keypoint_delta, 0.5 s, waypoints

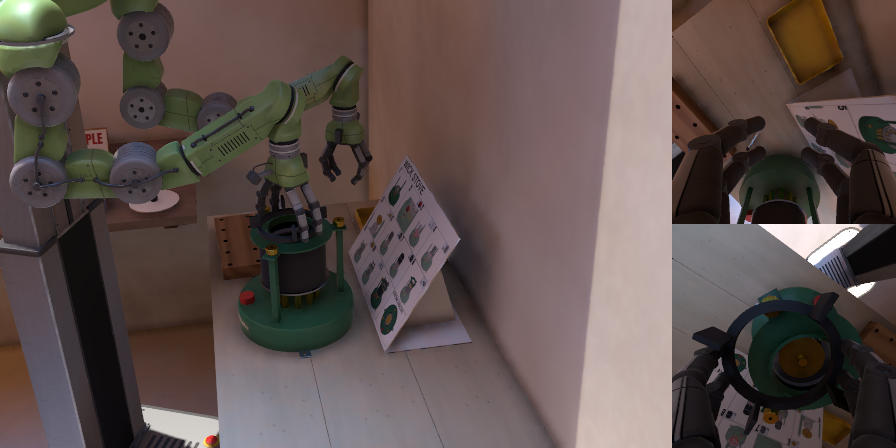R -115 758 1399, 0 100 -1, -69 1 73, 121, tips 19 -70 147, 18 67 147, -18 66 147, -18 -69 147. L 6 814 1732, 0 100 0, 93 -1 -37, 40, tips 19 28 146, 18 -28 147, -18 -28 146, -18 28 146. Base. Camera 1034, -1 48 88, 100 2 0

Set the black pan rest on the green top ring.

R502506546483502507515499497t498523505i501461503m501462503r501542503 L500500501495500501504500498t500500500i500499499m500501500r500499500 B500500500
